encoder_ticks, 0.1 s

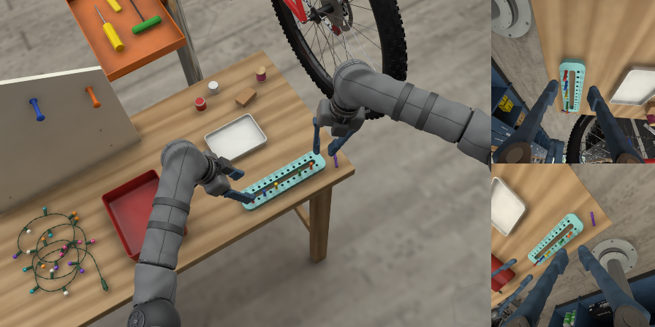R joints 82 12 -81 58 118 -98 93, 664 -12 137, 2 23 -97, -31 -92 -23, 20. L joints 62 36 -56 71 115 -98 154, 649 206 86, 7 -43 -90, 99 14 1, 56. Camera 67 217 1245, 48 -3 -87, -25 -96 -11
2985,2180,1127,2705,3391,929,3107,20,2749,2459,1413,2854,3351,929,3803,56

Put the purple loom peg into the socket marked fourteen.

2973,2182,1083,2740,3289,952,3105,20,2738,2464,1409,2883,3323,960,3847,78
